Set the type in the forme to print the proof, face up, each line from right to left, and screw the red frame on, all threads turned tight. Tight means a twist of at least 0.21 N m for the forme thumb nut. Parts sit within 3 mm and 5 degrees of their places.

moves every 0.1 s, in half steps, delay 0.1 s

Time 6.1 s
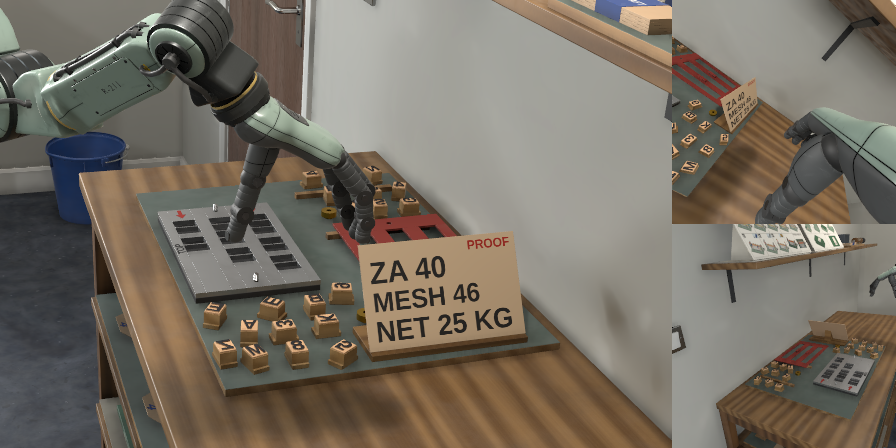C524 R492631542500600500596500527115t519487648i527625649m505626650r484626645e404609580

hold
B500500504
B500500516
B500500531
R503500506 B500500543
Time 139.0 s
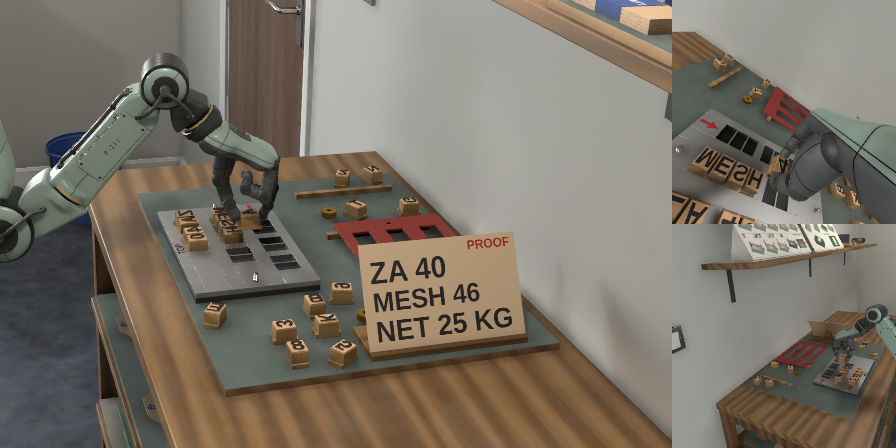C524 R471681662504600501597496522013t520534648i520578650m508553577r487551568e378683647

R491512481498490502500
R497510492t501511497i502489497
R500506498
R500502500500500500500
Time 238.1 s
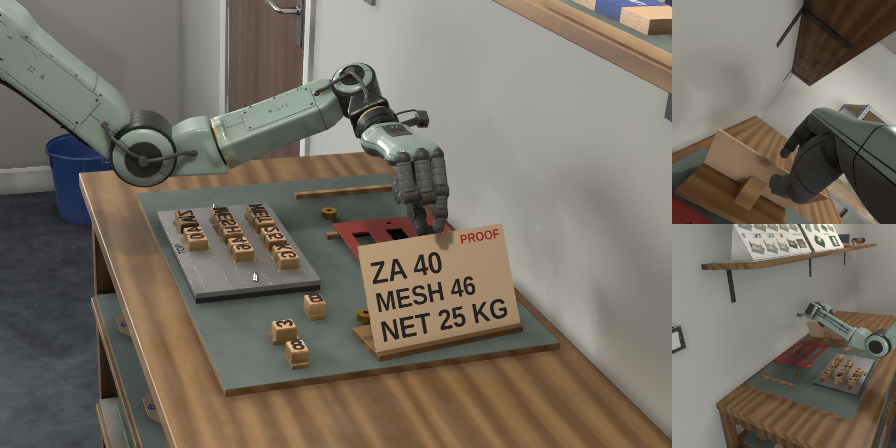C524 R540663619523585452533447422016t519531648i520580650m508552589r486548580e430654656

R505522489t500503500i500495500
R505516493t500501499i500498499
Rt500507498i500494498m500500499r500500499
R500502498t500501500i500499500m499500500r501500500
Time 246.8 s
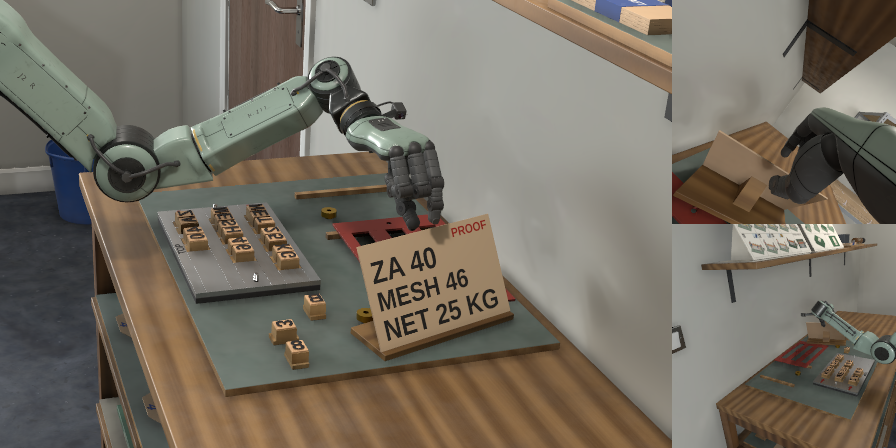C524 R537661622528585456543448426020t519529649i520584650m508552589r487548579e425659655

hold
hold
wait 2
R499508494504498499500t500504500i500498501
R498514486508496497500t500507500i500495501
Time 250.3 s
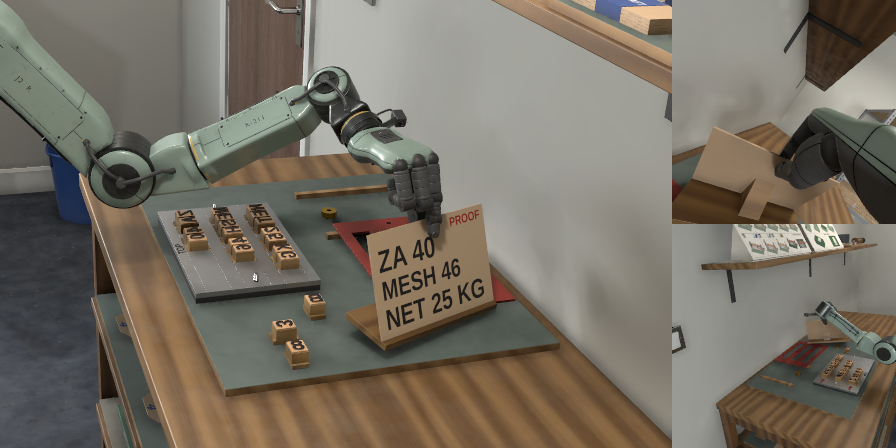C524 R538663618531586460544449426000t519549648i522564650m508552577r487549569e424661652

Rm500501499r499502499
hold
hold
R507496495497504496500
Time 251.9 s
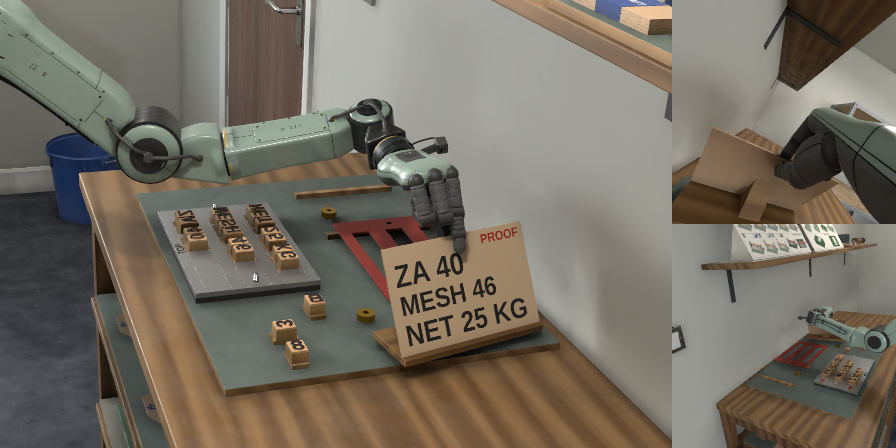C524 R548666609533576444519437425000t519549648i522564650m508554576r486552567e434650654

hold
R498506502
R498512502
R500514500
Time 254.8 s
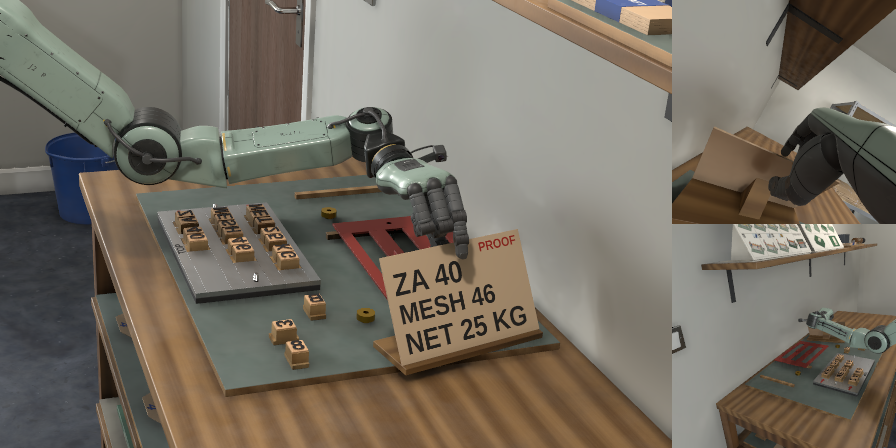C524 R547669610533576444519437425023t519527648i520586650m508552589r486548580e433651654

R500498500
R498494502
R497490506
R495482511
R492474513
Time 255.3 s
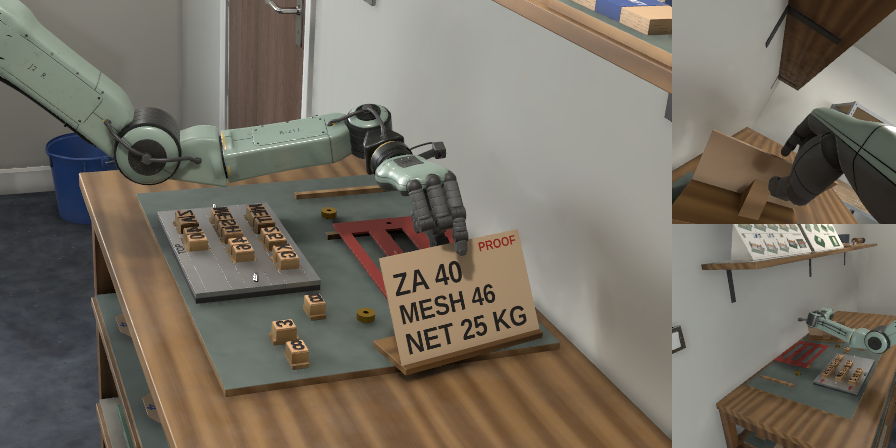C524 R547668610533576444519437425023t519527648i520586650m508552589r486548580e433651654

R492472513
R493476511
R495484507
R498492502
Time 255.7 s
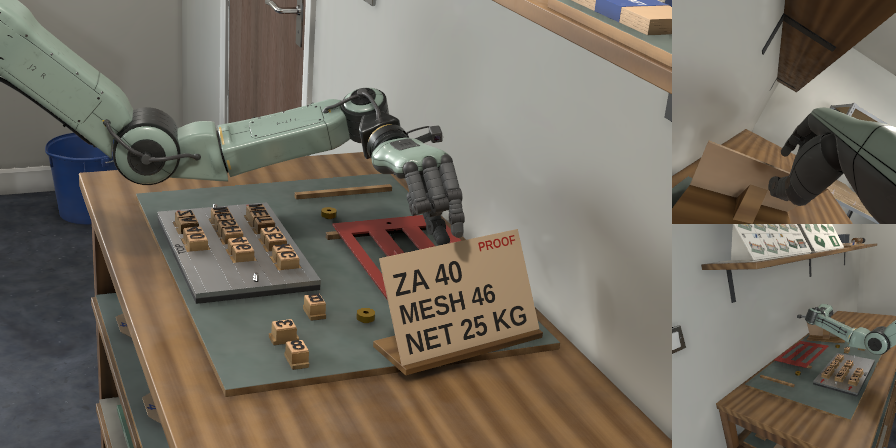C524 R545662613533576444519437425023t519527648i520586650m508552589r486548580e432652655

hold
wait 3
Rt500499500i499502500
Rt500490502i499512502
Rt500476502i499525501
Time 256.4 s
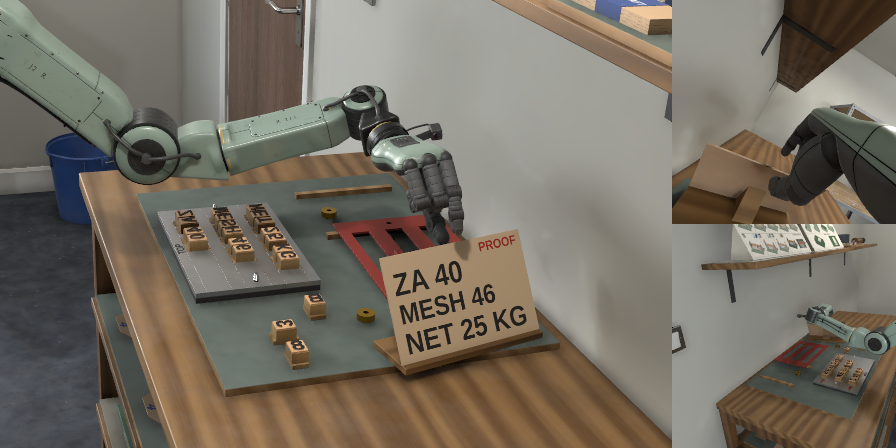C524 R545662613533576444519437425024t519526648i520587650m508552589r486548580e432652655

Rt500468500i500529499
Rt501474498i501526496
Rt501482497
Rt500491498
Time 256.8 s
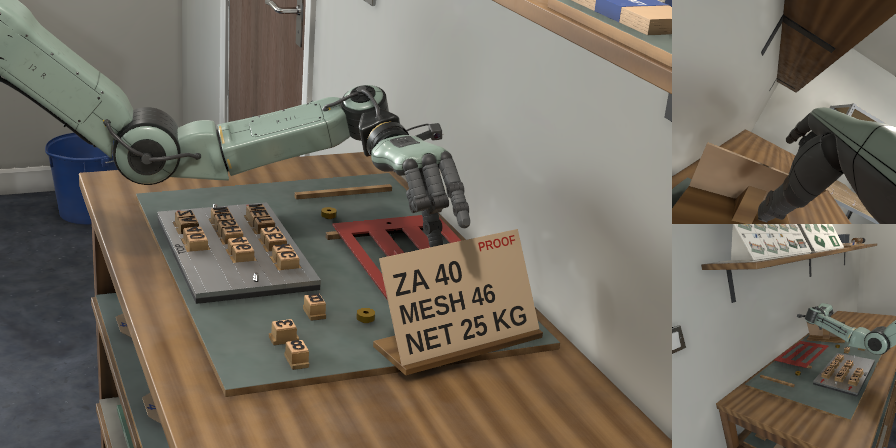C524 R545662613533576444519437425075t520493649i519621649m508552589r486548580e432652655

hold
hold
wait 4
R497506510504500499500t500502501i500492502
R495512523510500499500t500505501i500488502
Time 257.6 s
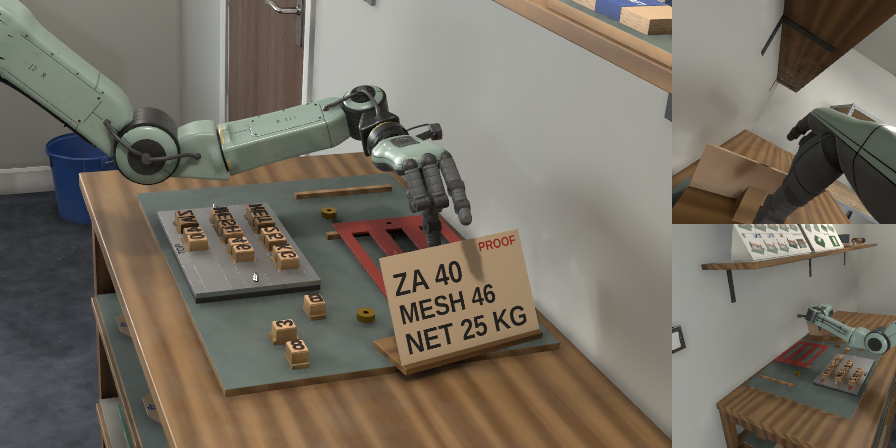C524 R545662613533576444519437425083t519487647i520625648m508552589r486548580e432652655

R489522540520500499500t500508501i500487501
R486534558530498498500t500510501i500489500
R482546577538496497500t500510501i500490500
R480556590544494498500i500490496
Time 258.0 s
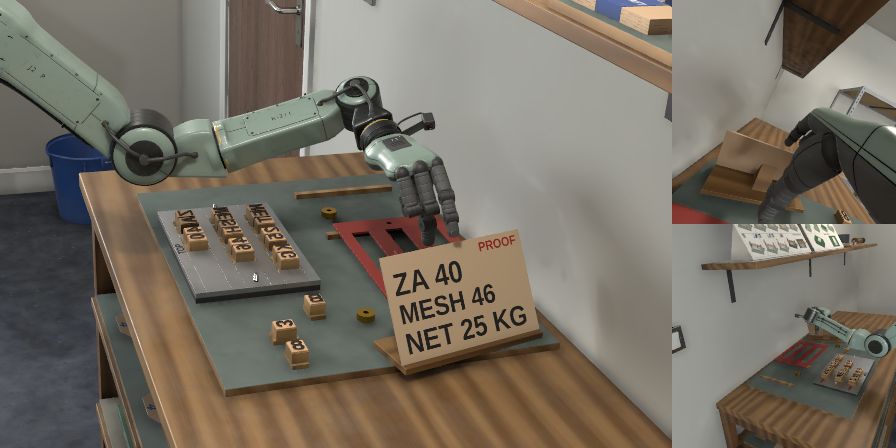C524 R543668625535584459519451415065t519496649i520608650m508553589r486548580e431653658

R479560594546492498500t500504498i500489490
R477560594546490496500t500503498i500494492
R478558590544490496500t500506499i501496492
R481552579538490495500t500508500i501496492
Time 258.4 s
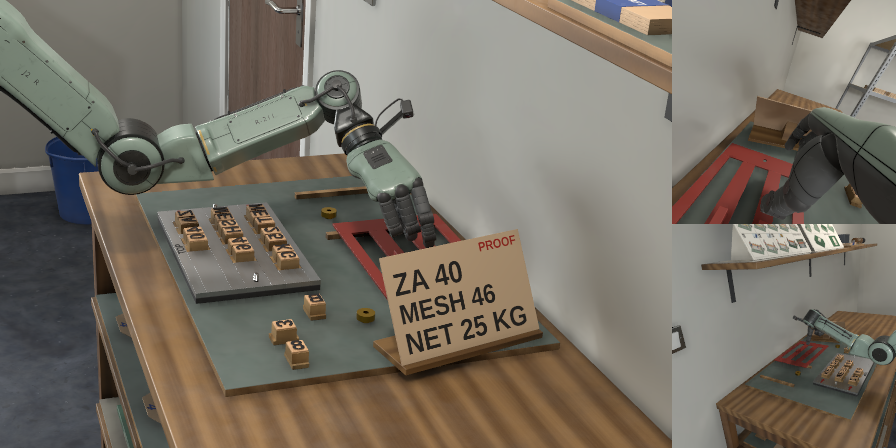C524 R539682647540591492524481405051t520504649i520596641m508552589r486548580e425658661

R487544564532490496500t500509495
R490538546524492497500t500511488
R494528527514496498500t500506492i500500499
R496520513508498499500t500504492
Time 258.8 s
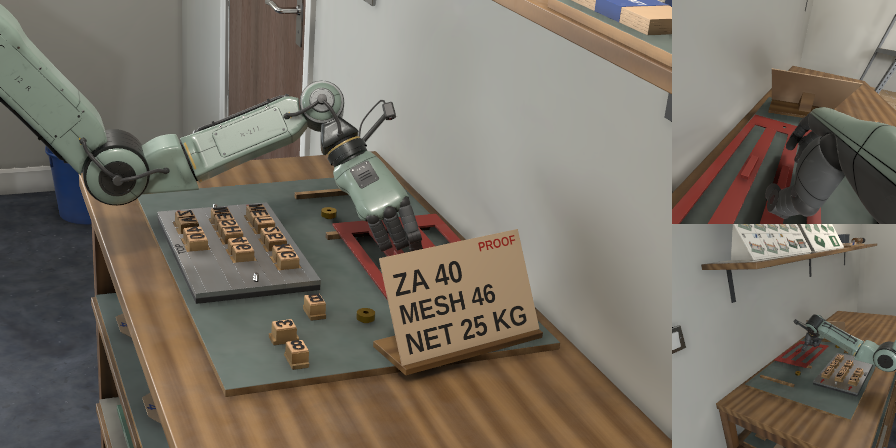C524 R536691661542590513529500404036t520517641i521591634m508552589r486548580e419663661

R499512504t501503495i500499500
Rt500503500i501496499m500500499r500500499
Rt500500499i500501500m499500501r501500500
Rt500500499i500501500
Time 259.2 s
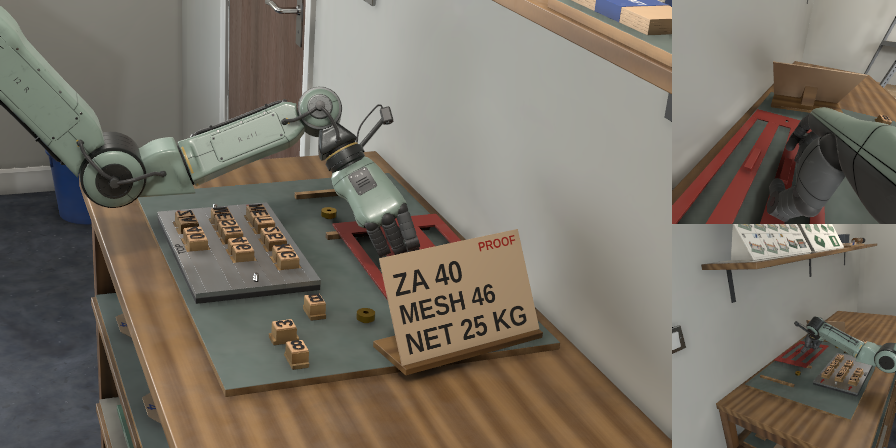C524 R536693662543589515530502405032t520520637i522589633m508553589r486548579e418664661

R500500500t500503498i500498500m500500499r500500499
Rt501501496i500501500m501500500r499500500
hold
Rm500500501r500500501
R500502500
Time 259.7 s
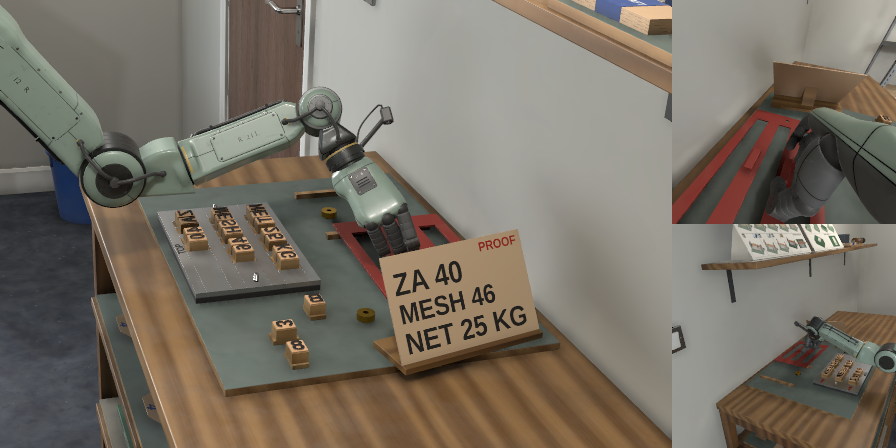C524 R536693662543589515530502405032t521521632i521591633m508552589r486548579e418664661

R497510496
R495518495500498502500
R495522497
R498522500500500500500
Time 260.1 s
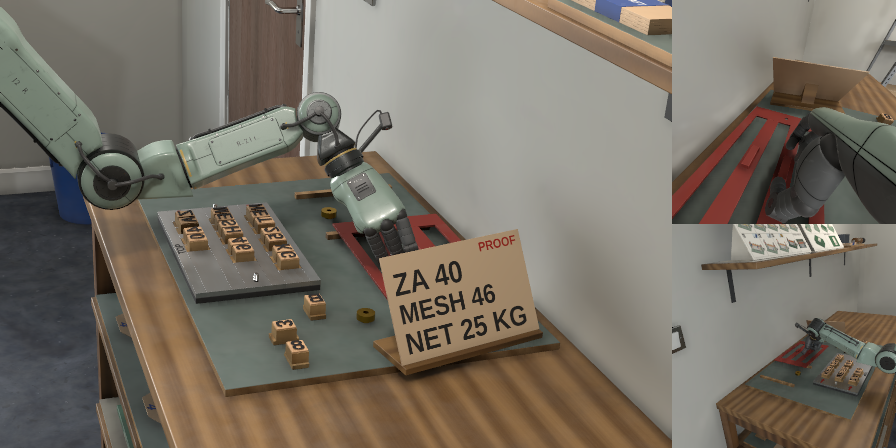C524 R535696661542590516530503405032t521521632i521592633m508552590r486548580e417665660

R500516500
R500508500
R500506500
hold
hold
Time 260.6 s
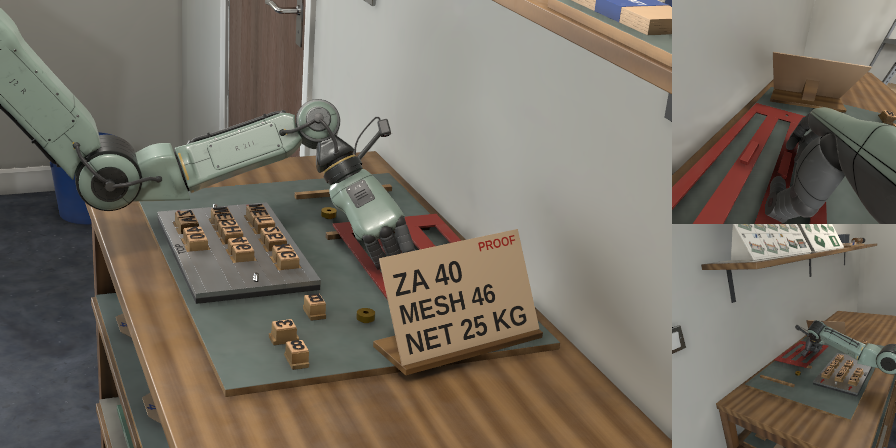C524 R535698661542589516530503405032t522521631i521592633m508552590r486548580e416665660

Rt499499500
Rt500503497i501496497
R500508500t500507497i501493497
Rt500510498i501490498
R500504500t500510500i500495500
R500504500
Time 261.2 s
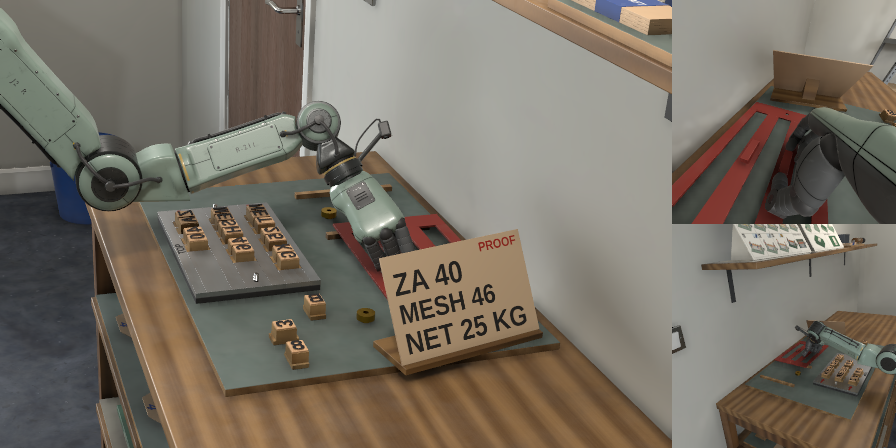C524 R535699661542589516530503405023t522527628i522585630m508552590r486548580e416665660

Rt499500500i501494497m500500498r500500498
R500504500501500496500t500506498i502486494m500499496r500500496
R500504500504500487500t501512495i504480491
R498500500505500481500t501514496i503483493m500500496r500500496
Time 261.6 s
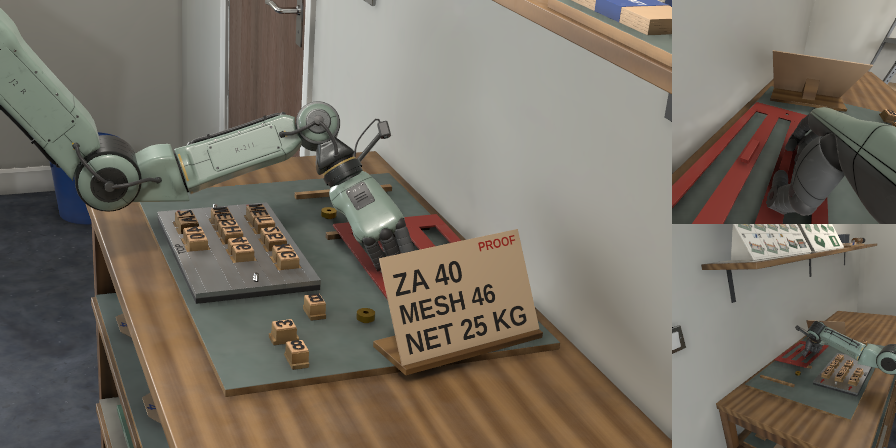C524 R535699661543589516530503405020t522529629i523583630m508552588r486548578e416666660

R498496500505502481500t501518493i503480492m500500496r500500497
R498490500504502483500t501519493m500500496r500500497
R498480500504500485500t501517494i503482493m500500496r500501497
R498476500t501518493i503481492m500500496r500501497
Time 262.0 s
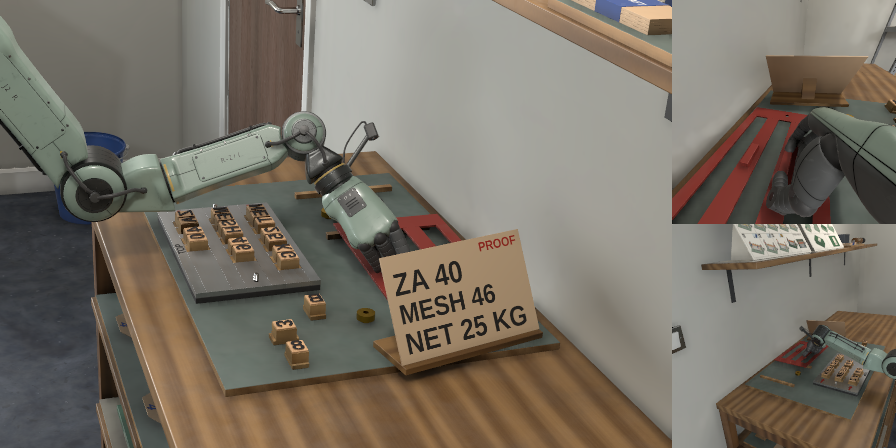C524 R535699661554582519530503405020t522528629i523582631m508552583r486548574e410670658

R500484500501500496500m500500496r500501497
R500492500r500501497
Rt502517493i503482491m500501498r500501497
hold
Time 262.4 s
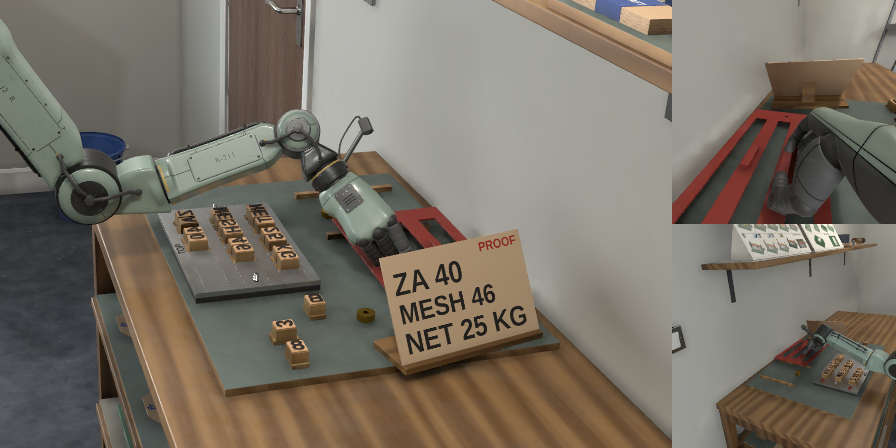C524 R535696661557580521530503405019t522528629i523581631m508552578r486550570e409671658

R498496498500500498500t502516494i503483492m500502499r500502499
R498494498t502515494m500501499
R498490500
R500480500e500482500
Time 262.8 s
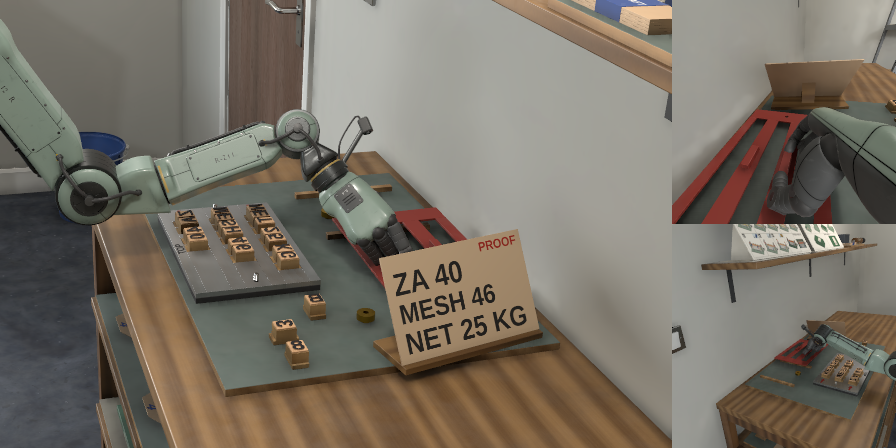C524 R535695661557579520530503405020t522528630i523581631m508554576r486552568e408671658

R500466500e500466500
R498452500e500458500
R496446501e502458500
R498448500e502458500
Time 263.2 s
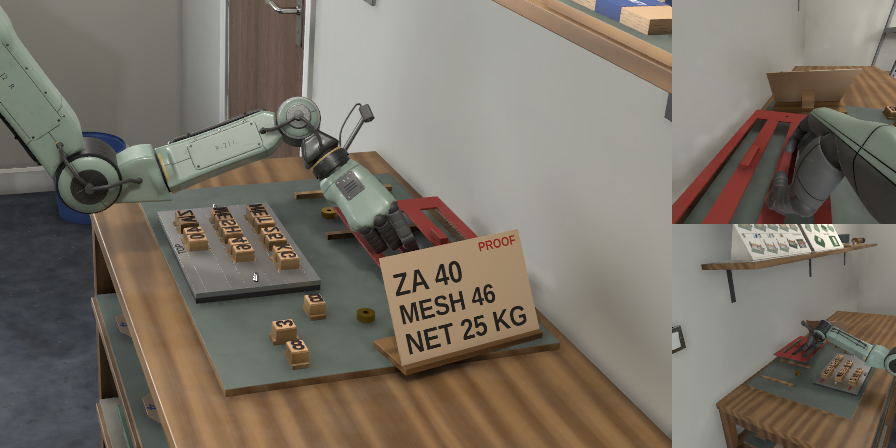C524 R535689661557579520530503405020t522528630i523581631m508554576r486552568e409665658

R500454500e502458500
R500454498e500458500
R500454498e500458500
R498456500e500460500
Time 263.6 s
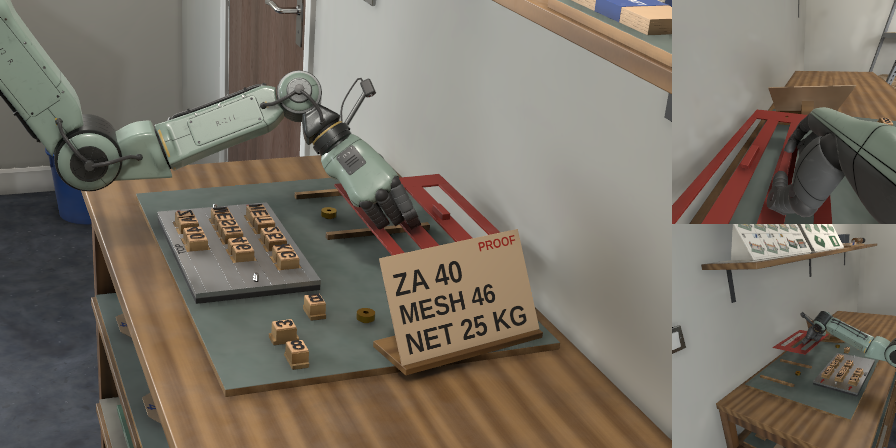C524 R536678661557579520530503405020t522528630i523581631m508554576r486552568e409655658

R498458500e500460500
R498458500e500460500
R498458500i503484493e500460500
R498458500e500460500
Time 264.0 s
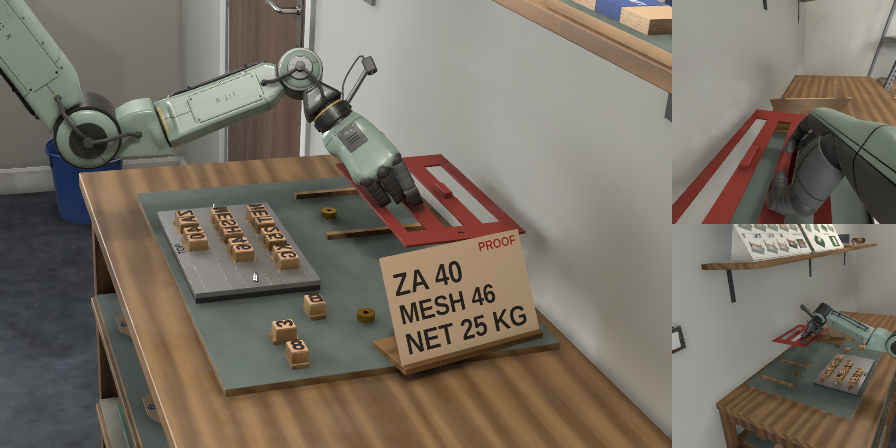C524 R535669661557579520530503405020t522528630i523581631m508554576r486552568e409646658

R498456500e500460500
R498458498e500460500
R498466500e498460498
R500478500e498470498
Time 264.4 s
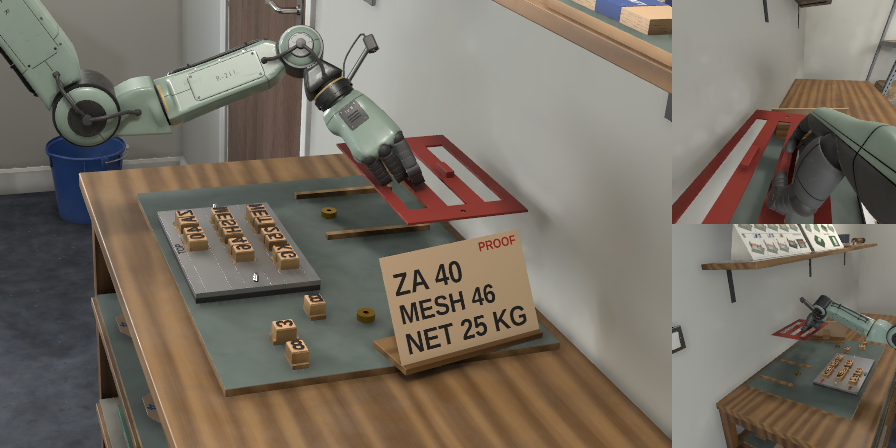C524 R535660661557579520530503405020t522528629i523582631m508554576r486552568e409637658

hold
hold
hold
hold
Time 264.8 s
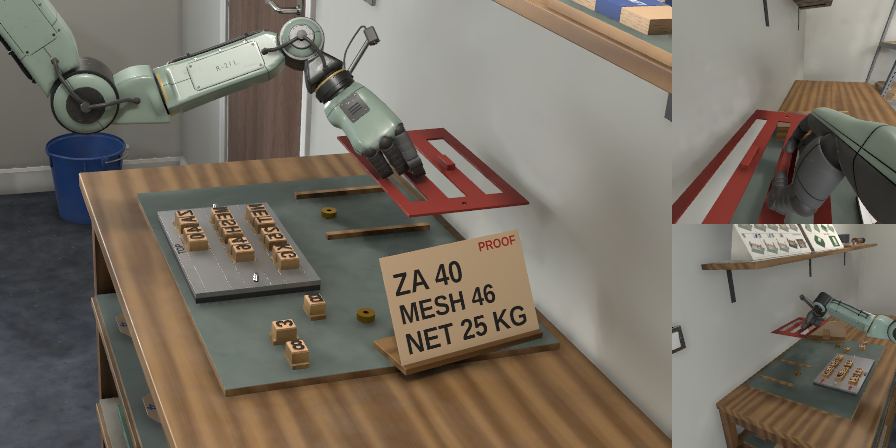C524 R536658661557579520530503405020t522528629i523582631m508554576r486552568e409633658

R492496499
R480500499
R458508500
R437514501
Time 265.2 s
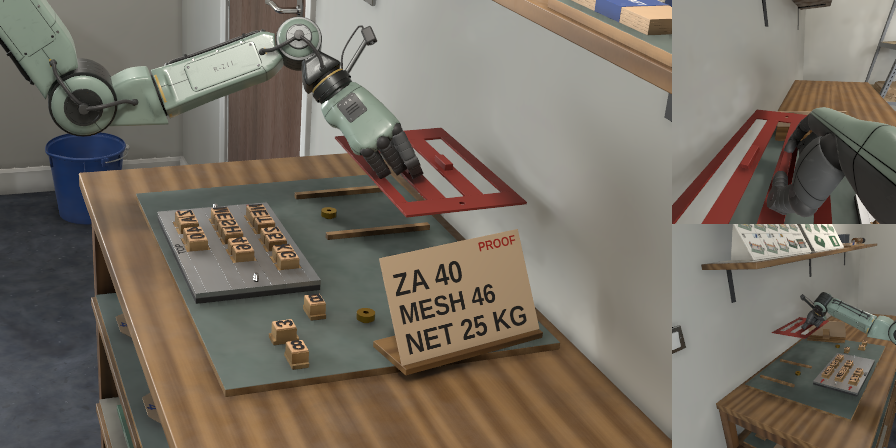C524 R534659661557579520530503405020t522528629i523582631m508554576r486552568e407634657

R421520501
R413524500
R413526502498502500500
R413526502
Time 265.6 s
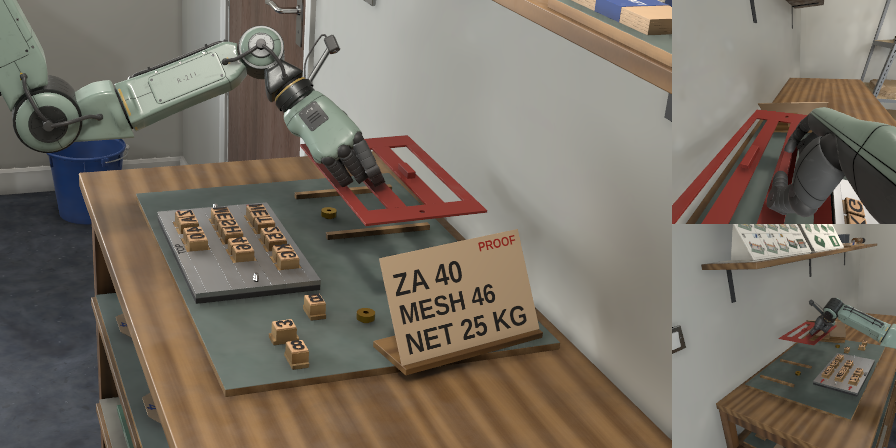C524 R518663661558579520530503405020t522528629i523582631m508554576r486552568e392642655

R411526500
R411526500
R411526500
R411526500498500500500
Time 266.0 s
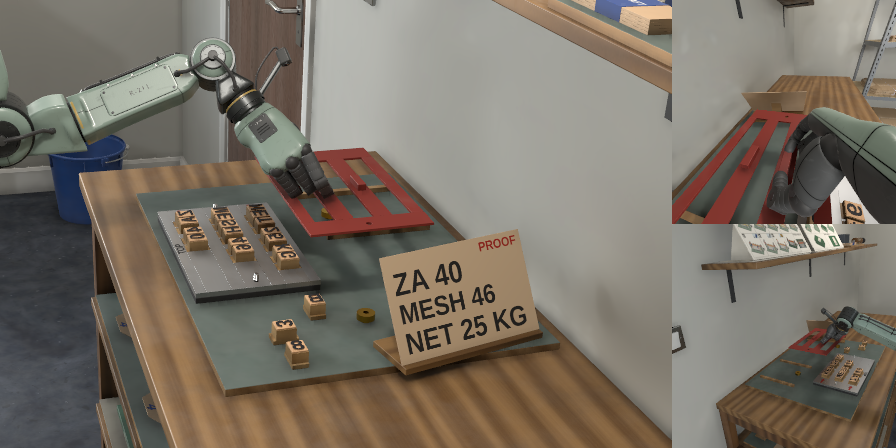C524 R499669662557580519529502404020t522528629i523582631m508554576r486552568e375647651

R411528502
R413528502
R413528500
R413526500500500500500
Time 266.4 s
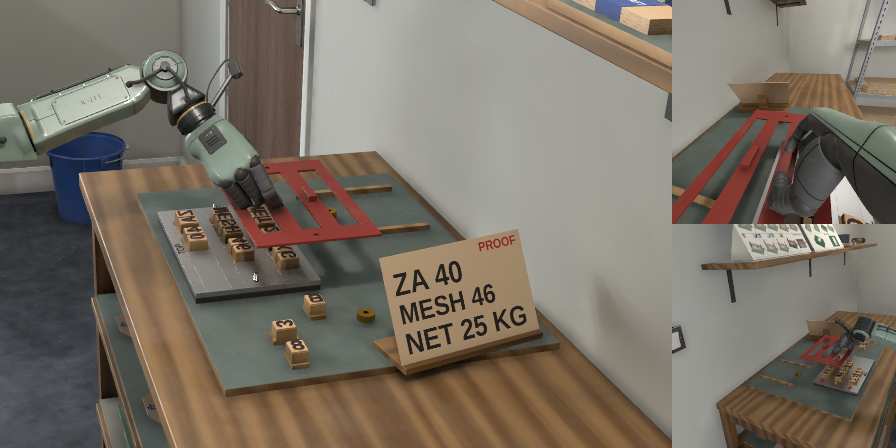C524 R479676662557580518529501404020t522528629i523582631m508554576r486552568e357648645

R421524501
R436524501498500500500
R458518500
R478514501500500500500
